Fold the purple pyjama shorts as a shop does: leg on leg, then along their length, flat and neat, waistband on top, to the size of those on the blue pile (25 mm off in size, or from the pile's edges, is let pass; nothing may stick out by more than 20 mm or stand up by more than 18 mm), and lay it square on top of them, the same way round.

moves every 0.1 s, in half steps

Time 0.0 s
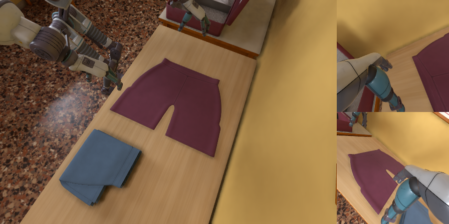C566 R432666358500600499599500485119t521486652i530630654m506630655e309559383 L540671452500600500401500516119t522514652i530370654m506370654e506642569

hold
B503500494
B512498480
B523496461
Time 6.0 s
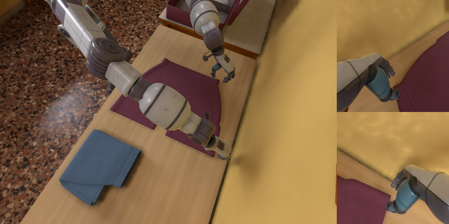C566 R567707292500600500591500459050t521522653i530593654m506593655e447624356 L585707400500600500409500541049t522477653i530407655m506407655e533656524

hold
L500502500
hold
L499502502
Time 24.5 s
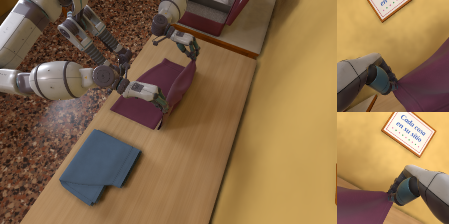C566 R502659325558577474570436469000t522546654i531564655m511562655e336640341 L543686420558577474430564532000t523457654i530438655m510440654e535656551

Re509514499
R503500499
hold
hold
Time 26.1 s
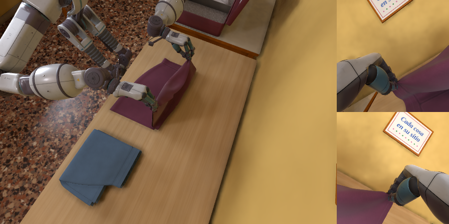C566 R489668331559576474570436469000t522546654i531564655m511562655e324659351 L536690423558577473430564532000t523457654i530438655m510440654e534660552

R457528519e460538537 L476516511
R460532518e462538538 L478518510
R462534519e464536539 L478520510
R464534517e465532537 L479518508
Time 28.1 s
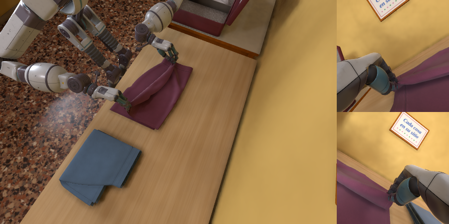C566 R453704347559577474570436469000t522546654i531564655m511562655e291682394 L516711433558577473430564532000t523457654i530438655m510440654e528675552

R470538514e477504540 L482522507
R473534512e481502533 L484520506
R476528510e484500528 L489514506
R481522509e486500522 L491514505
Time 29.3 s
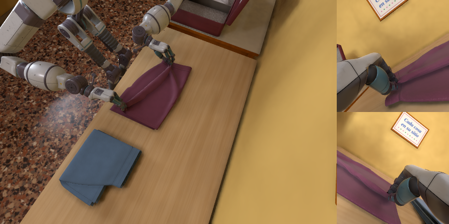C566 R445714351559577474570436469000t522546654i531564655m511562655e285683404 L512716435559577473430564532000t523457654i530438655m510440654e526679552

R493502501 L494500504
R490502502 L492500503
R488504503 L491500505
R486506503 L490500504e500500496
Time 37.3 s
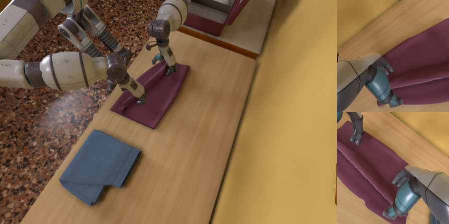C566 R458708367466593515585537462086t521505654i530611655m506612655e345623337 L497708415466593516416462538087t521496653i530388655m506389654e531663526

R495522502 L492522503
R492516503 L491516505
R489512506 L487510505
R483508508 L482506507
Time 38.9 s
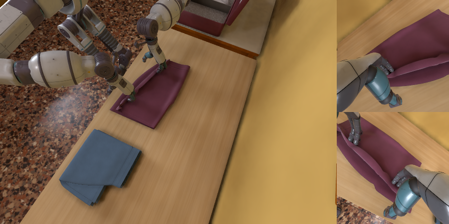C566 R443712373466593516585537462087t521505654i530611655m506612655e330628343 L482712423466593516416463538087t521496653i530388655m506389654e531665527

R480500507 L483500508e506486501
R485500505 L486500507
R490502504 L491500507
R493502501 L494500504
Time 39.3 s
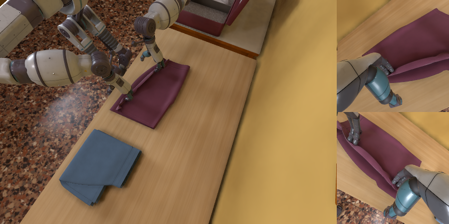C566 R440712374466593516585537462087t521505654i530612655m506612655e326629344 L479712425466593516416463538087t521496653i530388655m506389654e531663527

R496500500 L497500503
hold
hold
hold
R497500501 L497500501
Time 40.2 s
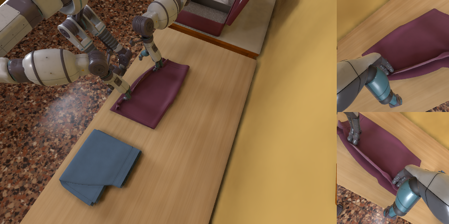C566 R437712375466593516585537462087t521505653i529612654m506612655e323630346 L476712426466593516416462538087t521496653i530388655m506388654e531664527

R478500506 L479500508e505482493
R478500506 L479498508e508474492
R478500506 L479500508e506478492
R482500506 L482498507e503484493
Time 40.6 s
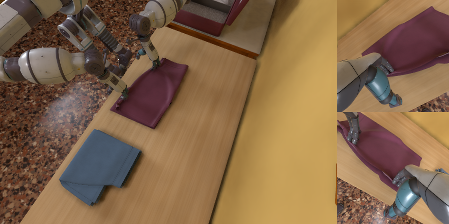C566 R432712376466593516585537462087t521505653i529612654m506612655e318631348 L472712428466593516416463538087t521496653i530388655m506388654e532660526

R485502505 L484500506
R490500504i500500501 L490500504
R492500503 L493500501
hold
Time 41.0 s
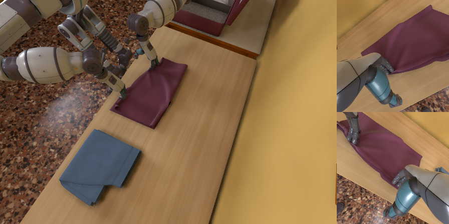C566 R431712377466593516585537462087t521505653i529612655m506612655e316632350 L470712428466593516416462538087t521496653i530388655m506388654e532659525

hold
L499500502
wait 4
R503488497 L503488497
R509474493e506494496 L509476495m501501500
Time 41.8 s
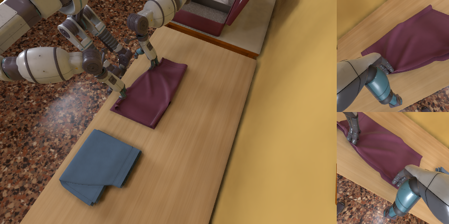C566 R431712377466593516585537462087t521505653i529612655m506612655e316632350 L470711428466593516416462538087t521496653i530388655m506388654e532659525

R514462487e507490494 L514462493
R514456482498500499500 L519456495e512448497
R512452471498500495500 L529454499498500495500m500501500e521424507
R508450460495500491500 L535454509496500490500e521428518
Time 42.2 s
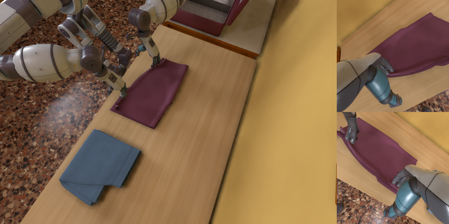C566 R434703373468593515585536462087t521505654i529612655m506612655e316631350 L474703427467593515415464539087t521496653i530388655m507389654e534649525

R501452446496500490500 L543458522494500489500m499500500e517450536
R498454438494500489500 L547462533496500490500
R494458426494500489500 L557466546496498490500
R494464417494500489500 L559470555496500490500
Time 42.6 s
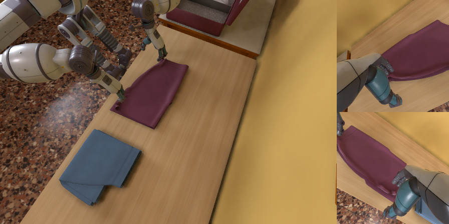C566 R434694361475596512588527461087t521505654i529612655m506612655e309634355 L484695433474596512413472539087t521496653i530388655m506389654e538641534

R491472409496500490500e471510522 L561478565496500490500e510474593
R487478408495500491500 L560482569496500490500e506476598
R487486414495500491500 L554488566495500491500e501480596
R488492425496500494500 L546494561497500492500
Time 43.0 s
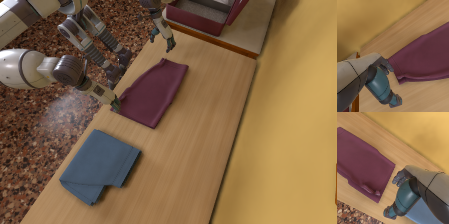C566 R432689342482598509589520460087t521505654i529612655m506612655e304636359 L496692446481598508411480540087t521496653i530388655m506389654e539637554

R490496441498500495500 L536498548
R493500456497500497500 L528498536500500496500
R495502476 L516500520
hold
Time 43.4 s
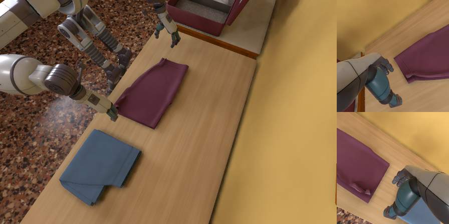C566 R431689333484598508590517460087t521505654i529612655m506612655e303638360 L502691454484599507410483541087t521496653i530388655m506389654e538636565

hold
hold
hold
R502502510 L501504494501500503500
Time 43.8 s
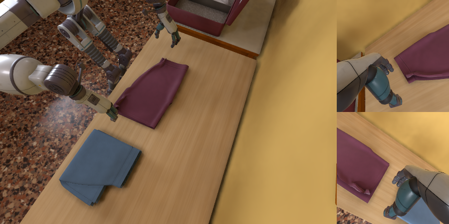C566 R431689333484598507590517460087t521505654i529612655m506612655e303638360 L502691454484599507410483541087t521496653i530388655m506389654e538636565

R505506519501500503500 L499508487
R506510531502500505500 L498516475502500505500
R510514539503500508500 L496520468503500508500
R510522548505500509500 L496528464504500510500
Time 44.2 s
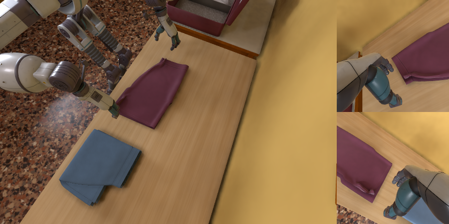C566 R432690339481598508589520460087t521505654i529612655m506612655e304637358 L501694450481598509411479540087t521496653i530388655m506389654e539638561

R510530552504500510500 L499534462506500511500e501514461
R510536552506500511500 L497540466506500511500
R510538543504500510500 L498540473504500510500
R505542535503500508500e520482484 L495540481501500507500
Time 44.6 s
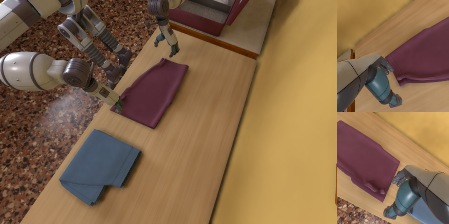C566 R433697349474596512588528461087t521505654i529612655m506612655e309635355 L500701443473595513413470539087t521496653i530388655m506389654e539642553

R502540527502500505500 L493540486
R498538521 L489536491
R496534516 L489532495
R493530510 L490524498
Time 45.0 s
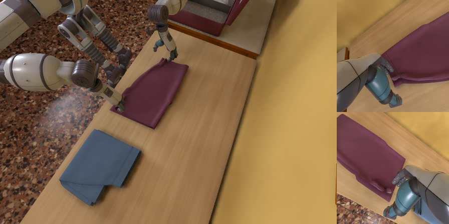C566 R433705353472595513587531461087t521505654i529612655m506612655e311633353 L499709441472595513413469539087t521496653i530388655m506389654e538647551

R493520506 L494518499e499504497
R491512507 L492510503
R485506509 L490504504
R483502508 L484500506
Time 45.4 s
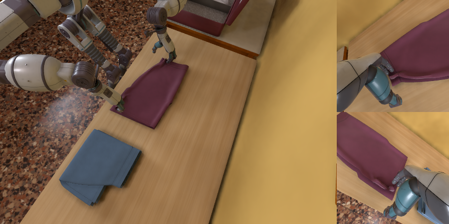C566 R431708355472595513587531461087t521505654i529612655m506612655e309634355 L497711442472595513413469539087t521496653i530388655m506389654e538648551

R482500507 L484500506
R482502506 L486500507
R482504506 L489502506
R482506506 L489502506
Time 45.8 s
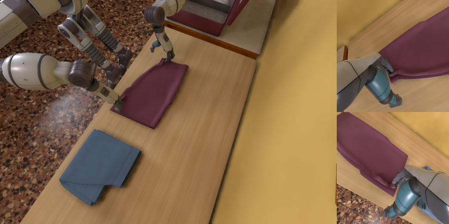C566 R428708356472595512587531461087t521505654i529612655m506612655e305635357 L494711443472595513413469539087t521496653i530388655m506389654e537649551

R482508506 L487504505
R482508506 L485504505
R484510506 L485504505
R485510505 L487504505
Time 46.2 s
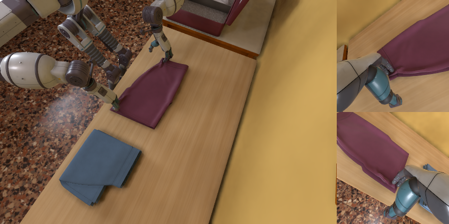C566 R424710357472595512587531461087t521505654i529612655m506612655e302636360 L491712444472595513413469539087t521496653i530388655m506389654e537650551

R485512505 L489506506
R486514503 L489508506
R488516503 L489510506
R491516501 L491512505
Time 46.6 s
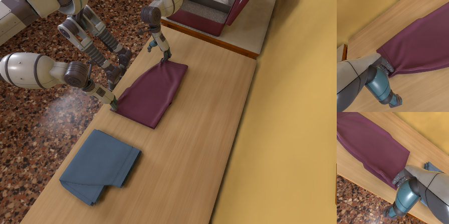C566 R421713358472595513587531461087t521505654i529612655m506612655e299636362 L489713445472595513413469539087t521496653i530388655m506389654e537651551

R493516501 L495512502
L497508501
Ri501500500 Li500501500
R500504500 L497504501
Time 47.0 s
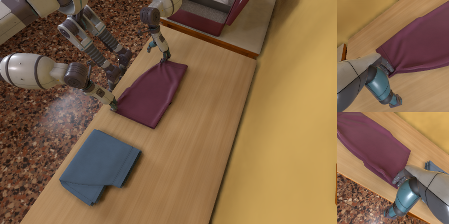C566 R420715358472595512587530461087t521505654i529612655m506612655e299637363 L489714445472595512413470539087t521496653i530388654m506389654e537652551

R500504500 Le501494498
hold
Lm501499500
hold
Li500502501
R497506501 L497506501
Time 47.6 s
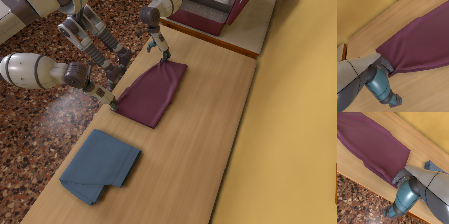C566 R420715358473595512587530461087t521505654i530612655m506612655e299637363 L488715445473595512413470539088t521496653i530388654m506388654e537651550

L497508501
R497508501 L497510503i500502500
R497508501i500499500
L496510500
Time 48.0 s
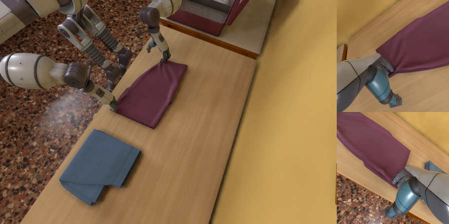C566 R420715358473596512587529461087t521505654i530612655m506612655e298637364 L488715446473596512413471539088t521496653i530388655m506388654e537651551

R497504501 L497506501m499500501
R497500501i501499500 L497500501
R500492500 L498494499i500503500
R503484499 L501486498
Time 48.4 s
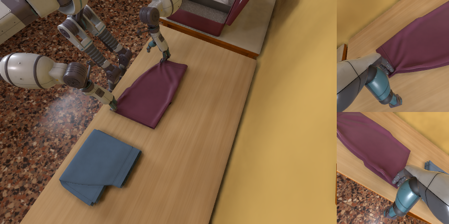C566 R420715358473595512587530461087t521505653i530612655m506612655e298637364 L488714446473595512413470539087t521496653i530388655m505388655e537651550

R505472498i500499500e505490493 L505474498
R508462497 L508462497m500500499
R510456496i499500500 L510456498i500499500
R513456495 L510456496i500498500
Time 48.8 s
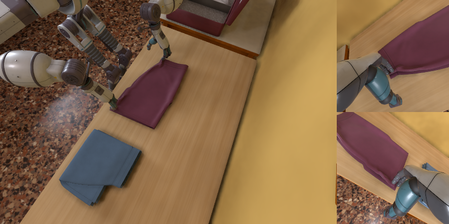C566 R421708358472595512587530461087t521505654i530611654m506612655e299636363 L489708445472595512413469539086t521496653i530390655m505388654e537648550

R511460494 L511460494e506470496
R510468496 L511468494
R506480496 L509478495
R503490497
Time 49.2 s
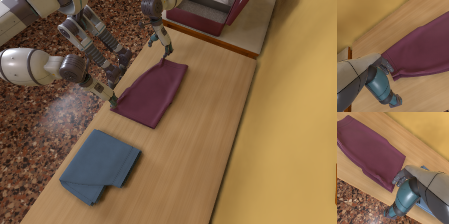C566 R423701357472595512587531461087t521505654i530611654m506612655e300636361 L491701444472595513413469539087t521496653i530389655m505388654e538643550

L500496500
hold
hold
R506502507 L500504496500504500500
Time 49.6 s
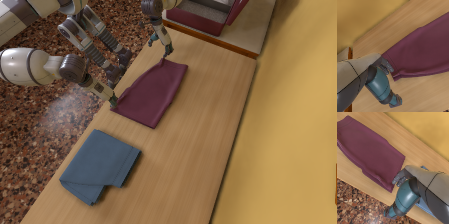C566 R424701357472595513587531461087t521505654i530611654m506612655e301636361 L491700444472595513413469539087t521496653i530389655m505388654e538643550

R514504513502502501500 L498506488502510501500
R524506519 L498508480501518503500
R532506522501504503500 L496508472501524503500
R538508527501504503500 L494510467501530503500
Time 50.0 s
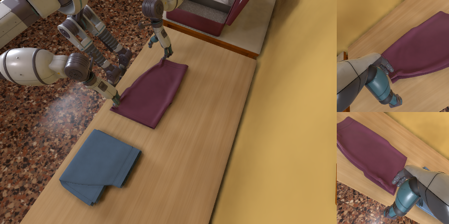C566 R428701360471595514586532460087t521505654i530611654m506612655e305635357 L491702441472595517419468548087t521496653i530389655m505388654e538643547

R541508531501504503500 L493510465501532503500
R538508529501504503500 L496510468501530503500
R533506525 L496508472499526502500
R524506521502502501500 L496506479499518502500e499496487
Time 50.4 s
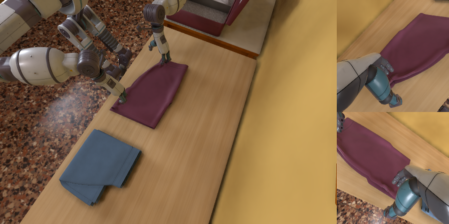C566 R435703366470594515584534458087t521505654i530611654m506612655e315632350 L490704434475594524431466564087t521496653i530389655m505388654e538644542

R515506515 L497508488500512500500
R502522510 L494524498500506500500
R491538507 L488540508
R480534511 L484534517
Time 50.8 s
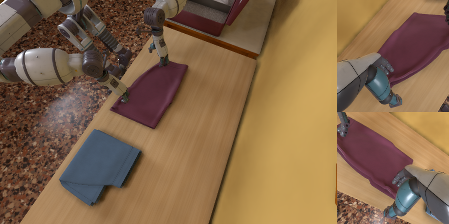C566 R436707368469594516584535458087t521505654i530611654m506612655e318631349 L489708433476594525435465568087t521496653i530389655m505388654e538646541

R475516513 L480516522
R471510516e473502517 L479510524
R472514514 L478512521
R478520510 L484518517
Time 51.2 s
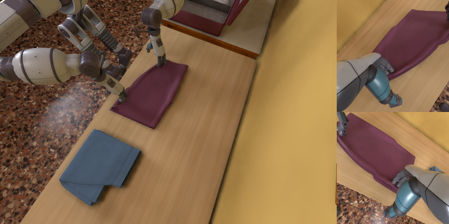C566 R431711371470594516584534458087t521505654i530611654m506612655e313632352 L485711438476594525435466568087t521496653i530389655m505388654e537648544

R483524508 L486520512e499506506
R490522504e492512508 L492520508
R494518504e493516506 L496514505
Re497512503 L497510503
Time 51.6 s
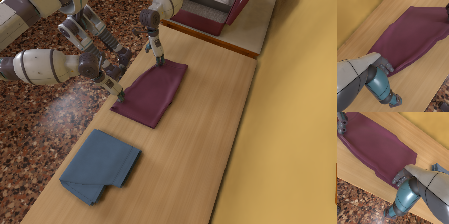C566 R429714372470594516584534458087t521505654i530611654m506612655e310634354 L483715439476594525435466568087t521496653i530388655m505388654e537650545

R497504501
R497498501 L497498501m501501501
R498488499 L499488502
R503476499i501500500 L501476498
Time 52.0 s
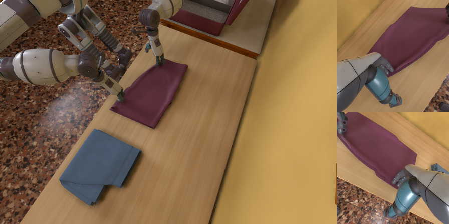C566 R428714372470594516584534458087t521505654i529611654m506612655e310635354 L483714440477594524435466568087t521496653i530388655m506388655e537649545

R508462497 L505464493
R513454495 L509454489
R515454491 L512454488e506468492
R511472494i499500500 L510468491
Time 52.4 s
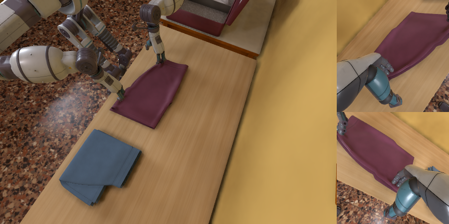C566 R431705371470594516584534458087t521505654i530611655m506612655e311635353 L484706438476594525435466568087t521496653i530388655m506389655e538645544

R505488498
R500500500
hold
hold
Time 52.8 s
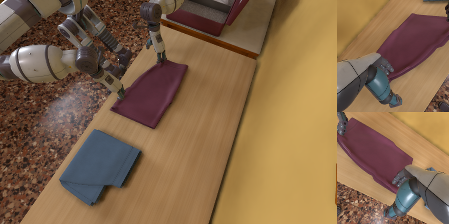C566 R431704371470594516584534458087t521505654i529611654m506612655e311634353 L485704438476594525435466568087t521496653i530388655m506389655e538644543

R508502506 L494502489
R519502510 L489502476500496500500
R532502518501500503500 L483502458500494500500
R539502521 L481502448500492500500
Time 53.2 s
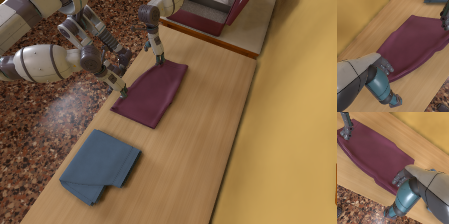C566 R435704374469594516584535458087t521505654i529611654m506612655e316633350 L482704432475594524433465566087t521496653i530388655m506389655e538644538

R542502524501500503500 L480504446500492500500e492504438
R540502523501500503500 L480504450500492500500e490502441
R531502520501500503500 L484502461498494499500e491502455
R522504516 L486504472498496499500
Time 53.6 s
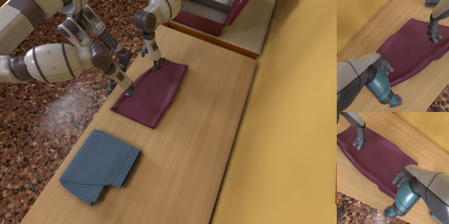C566 R443705378467593517583537458087t521505654i529611654m506612655e329628343 L479705423474594523430465562087t521496653i530388655m506389655e536645526

R506522511 L489522491
R493536510 L488538503
R480532511 L482534516
R473516512 L479514519
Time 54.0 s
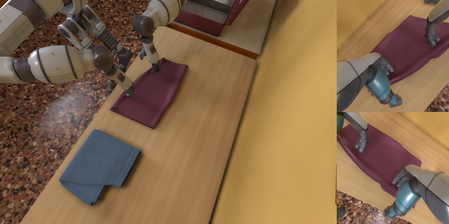C566 R441710380467593517583537458087t521505654i529611654m506612655e330628343 L476711423474594523430466562087t521496653i530388655m506389655e535649525

R472508514 L476508520
R473512512 L477514518e500506504
R480516511 L480518516
R483516508 L488516512
